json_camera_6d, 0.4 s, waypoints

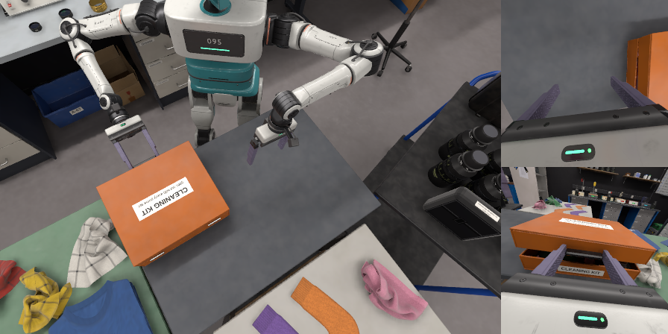R -390 -18 955, 50 86 -5, -84 48 -24, 90. L 55 -51 932, -16 45 88, -83 42 -37, 128. Base. Camera 1849, 5 -38 -92
{"right": {"position": [-0.390, -0.018, 0.955], "rotation": [0.187, -0.163, -0.969, -0.843, 0.480, -0.243], "gripper": 0.090}, "left": {"position": [0.055, -0.051, 0.932], "rotation": [0.540, 0.784, -0.305, -0.826, 0.424, -0.373], "gripper": 0.128}, "base": [0.000, 0.000, 0.000]}

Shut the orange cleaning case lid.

{"right": {"position": [-0.391, -0.017, 0.960], "rotation": [0.189, -0.160, -0.969, -0.843, 0.480, -0.244], "gripper": 0.080}, "left": {"position": [0.055, -0.051, 0.932], "rotation": [0.540, 0.784, -0.305, -0.826, 0.424, -0.373], "gripper": 0.128}, "base": [0.000, 0.000, 0.000]}
